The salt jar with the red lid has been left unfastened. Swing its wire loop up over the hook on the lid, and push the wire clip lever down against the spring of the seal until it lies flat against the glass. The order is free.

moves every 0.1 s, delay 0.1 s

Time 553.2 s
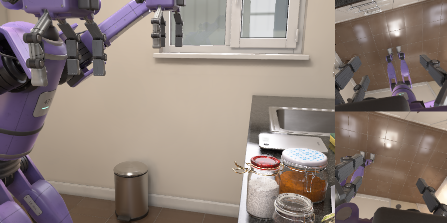C514 R456520388500600500473500404128e374478392 L497510489500600500473500404128e489464571

hold
R501501499
R504503498500503499500
R509508495500507497500e503510494
R516513491500510495500e506519488
R523518489501513493500e509525485
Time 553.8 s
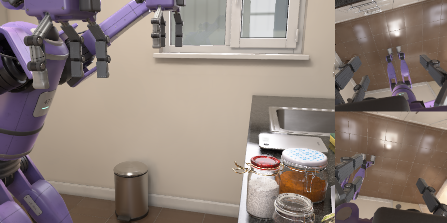C514 R458521387502600500468500405128e375480391 L497510489500600500473500404128e489465571

R531522488502517491500e514529484
R538525490503520490500
R545527493503522489500e522536485
R551529497504523488500e528540486
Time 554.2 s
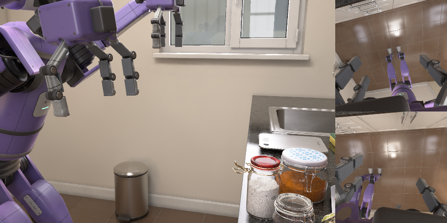C514 R471531383515599501446509416128e381493384 L497510489500600500473500404128e489464571

R557528503506523488500e531538490
R560527509508523487500e533539493
R563524517508523487500e537538496
R563520523509521487500
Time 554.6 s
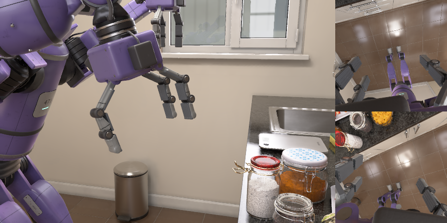C514 R495543384532595502423527442128e396511379 L497510489500600500473500404128e489464571

R561517529510519488500
R557509531509517488500
R550507533509514489500
R543504532509511490500
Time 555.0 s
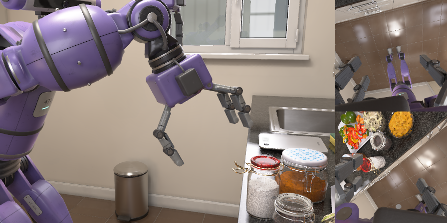C514 R522551396548588503416547472128e414525381 L497509488500600500473500404128e489464571

R535502529507509492500
R526500523505506494500
R516499515504503496500
R507500507
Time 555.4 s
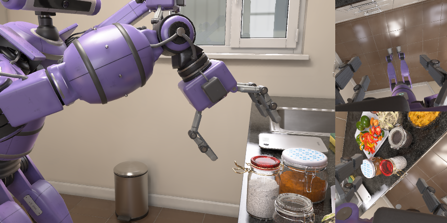C514 R537552408558582505419558489128e426532386 L497509489500600500473500404128e489464571

hold
hold
hold
hold
R500503499500501500476
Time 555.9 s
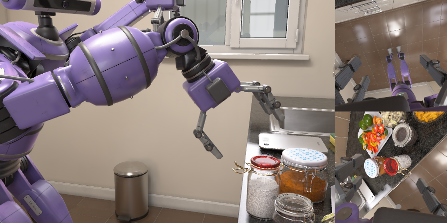C514 R540552410560580506420560492128e427533387 L497509489500600500473500404128e489464571

R501507498
R503513499
R504516500
R504519500
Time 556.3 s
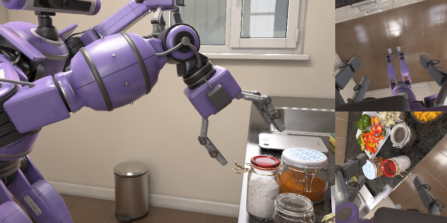C514 R541556410560580506420560493108e427535387 L497509489500600500473500404128e489464571

R504519500
R505516500e500505501
R506511500
R506504501
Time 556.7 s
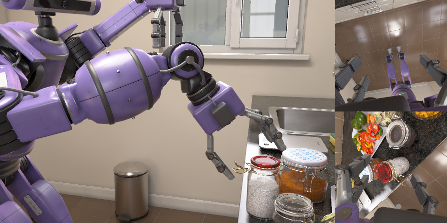C514 R543563410560580506420560493104e427538387 L497509489500600500473500404128e489464571

R506499501
R505492500
R503489501
R503487501
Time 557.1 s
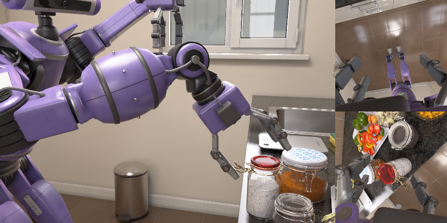C514 R545562410560580506420560493104e430538389 L497509489500600500473500404128e489464571

R505488501
R507492500
R509495500
R509497501
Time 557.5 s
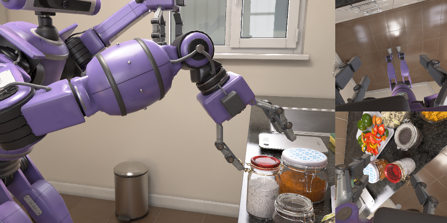C514 R548557411560580506420560492104e433536390 L497509489500600500473500404128e489464571

R508498501
R502494501
R494489502
R489489506
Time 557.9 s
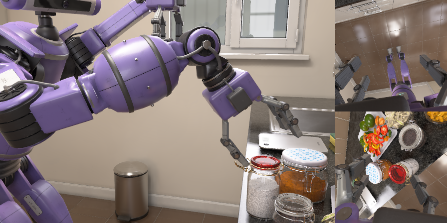C514 R550555411560580506420560493104e436536391 L497510489500600500473500404128e489464571

R488492510
R492497508
hold
hold
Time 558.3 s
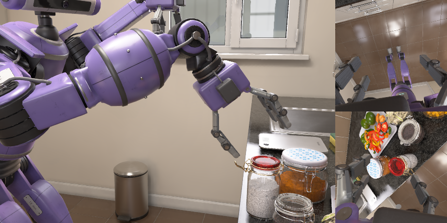C514 R546552414560580505420560493104e433534390 L497509489500600500473500404128e489464571

hold
R498505501
R496511502
R495513501
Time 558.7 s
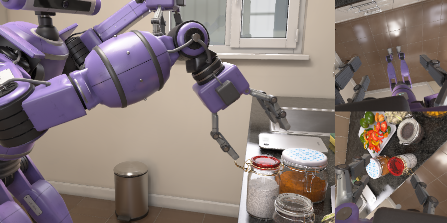C514 R545554415560580506420560493104e433535390 L497509489500600500473500404128e489464571

R495512500
R496513500
R497515500e495503498
R500515501500500502500
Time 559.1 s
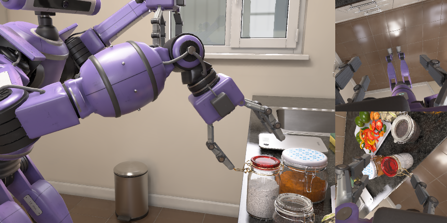C514 R543560415560580506420560493104e430537389 L497509489500600500473500404128e489464571

R504515501500500504500
R507515501499500505500
R509515501499500506500
R510513501499500507500
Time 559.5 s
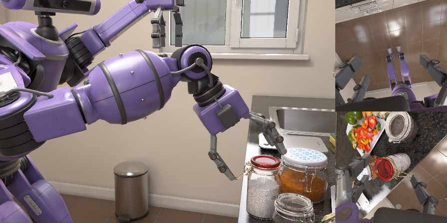C514 R545567415555584505417555492104e432539390 L497510489500600500473500404128e489464571

R509510501499500506500
R506505500500500503500
R502502500500500501500
hold
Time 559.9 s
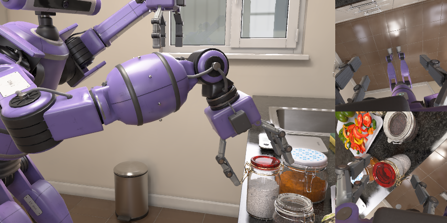C514 R548570415548587505413548492104e439539394 L497510489500600500473500404128e489464571

R500500500500500500475
hold
hold
hold
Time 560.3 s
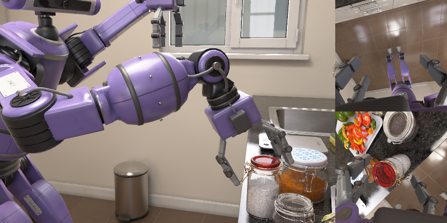C514 R548570415548588505413548492104e439539394 L497509489500600500473500404128e489464571

hold
hold
hold
hold
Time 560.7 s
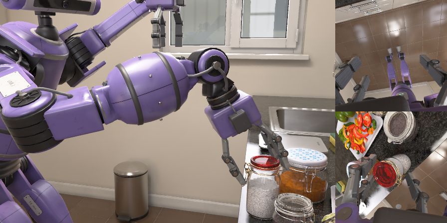C514 R548570415548588505413548492081e439539394 L497509489500600500473500404128e489464571

R500502500
R500506500
R500511500500500500490
R500514499500500500490
R501517499500500501490
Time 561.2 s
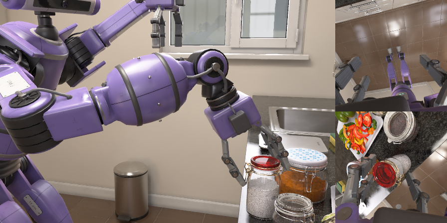C514 R548570415549587505413549492082e439539394 L496509489500600500473500404128e489464571

R502518499
R503517500
R502518499500500502490
R503518499500500502490
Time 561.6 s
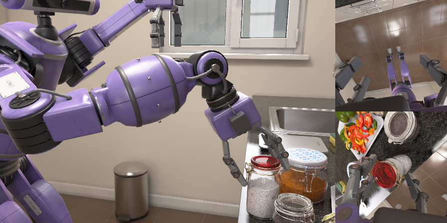C514 R549571415550587505414550492080e439540395 L496509489500600500473500404128e489464571

R503518499500500502490
R503517500
R502513499
R501509499
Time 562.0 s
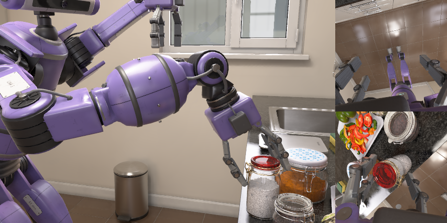C514 R549571415549587504414550492079e440540395 L496509489500600500473500404128e489464571

R501505499500500501510
R500501499500500501529
hold
hold
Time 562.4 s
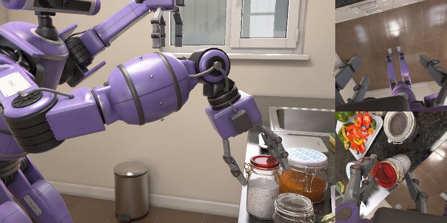C514 R548570415547588504412548492078e440539395 L496509489500600500473500404128e489465571

hold
hold
hold
hold
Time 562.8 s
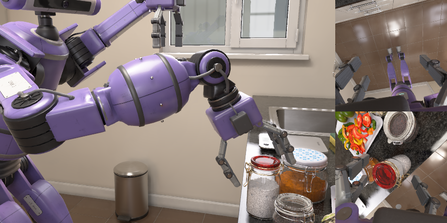C514 R549571415548588504413548492108e440540395 L497509489500600500473500404128e489464571

hold
R495492500500500500520
R489482499
R483474498e488485490
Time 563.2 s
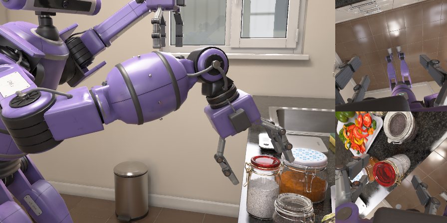C514 R547568415548587504413548492108e439539394 L497510488500600500473500404128e489464571

R479472499
R477470498
R477471498
R478474498
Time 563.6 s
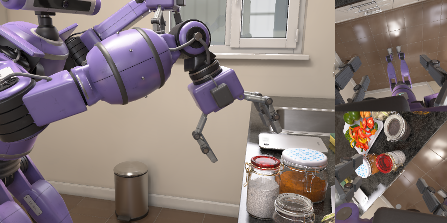C514 R538555414549587504413549492128e433533390 L497509489500600500473500404128e489464571

R480478498
R484483499
R488488499
hold
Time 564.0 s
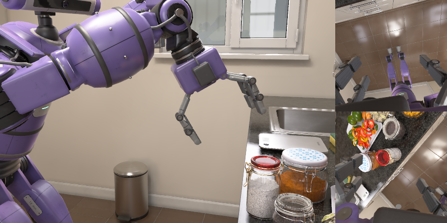C514 R530546413549587504413549492128e427528386 L496509489500600500473500404128e489464571

R499499500
hold
hold
hold
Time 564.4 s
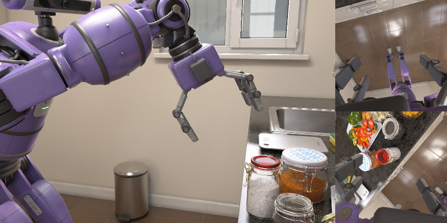C514 R529546413548587504413548492128e426527386 L497510489500600500473500404128e489464571

hold
hold
hold
hold
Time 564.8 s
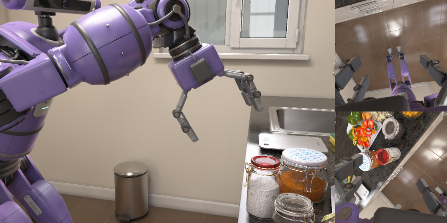C514 R529546413548588504413548492128e427527386 L497509489500600500473500404128e489464571

hold
hold
hold
hold
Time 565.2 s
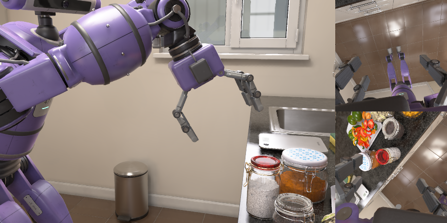C514 R529546413548588504413548492128e427527386 L497509489500600500473500404128e489464571

done
